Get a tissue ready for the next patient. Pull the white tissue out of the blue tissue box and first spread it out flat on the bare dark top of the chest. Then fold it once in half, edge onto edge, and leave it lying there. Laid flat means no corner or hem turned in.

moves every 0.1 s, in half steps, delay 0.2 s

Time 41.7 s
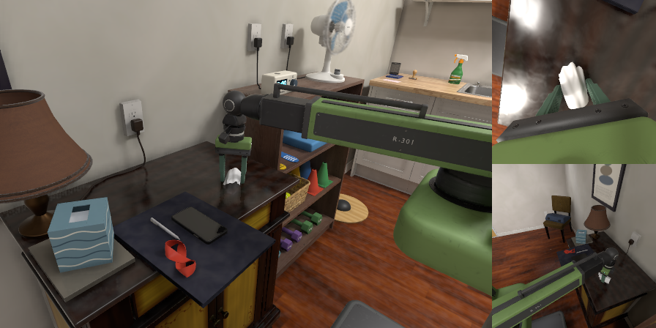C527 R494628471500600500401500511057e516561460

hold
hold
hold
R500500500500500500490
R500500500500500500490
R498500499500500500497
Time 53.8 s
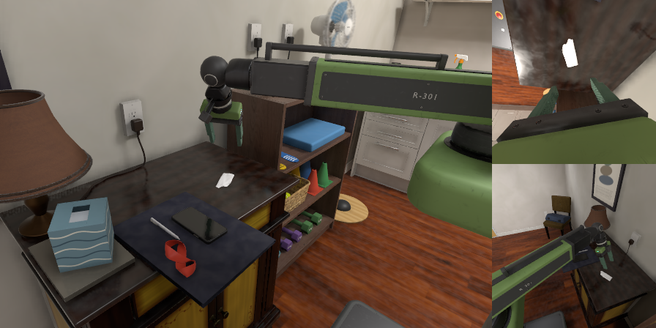C527 R488593471509588546402500519076e507534434

hold
hold
hold
hold
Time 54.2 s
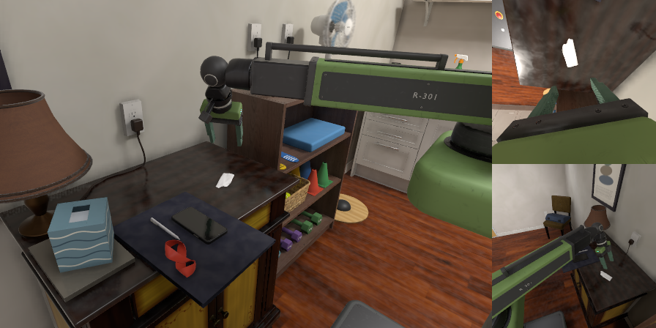C527 R488593471509588546402500519076e507534434

done
